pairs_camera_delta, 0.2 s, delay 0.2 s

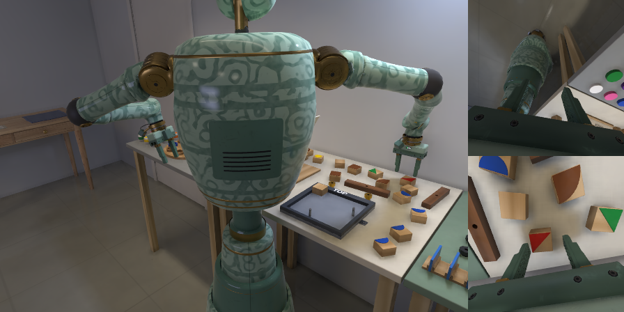R 702 60 1261, 4 93 38, -70 -24 67, 58. L -264 6 1285, 33 92 20, 50 -35 79, 58. Base. Camera 628, -4 -92 -38

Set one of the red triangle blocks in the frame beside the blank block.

R: position x=+13 y=+10 z=+1 rotation rx=+0.1 ry=+6.0 rz=+2.2 | L: position x=+0 y=+0 z=+0 | base forward=+0 left=+0 turn_left=+0.0
